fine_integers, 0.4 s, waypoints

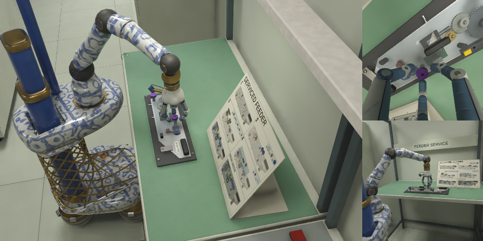R 251 -476 52, 0 1 -100, 100 7 0, 37, tips 0 -27 147, 23 13 147, -23 13 146. Base. Camera -319 -1511 1093, 37 64 -67, 83 -55 -7
25057,-47572,5237,-21332,-22914,-134,3738,0,-2660,14670,2320,1334,14687,-2312,1335,14621,0,0,0

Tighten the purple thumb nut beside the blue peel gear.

25061,-47574,5290,-9478,-29950,-204,2086,0,-2099,14655,1769,1047,14662,-1901,1071,14663,-45,58,0
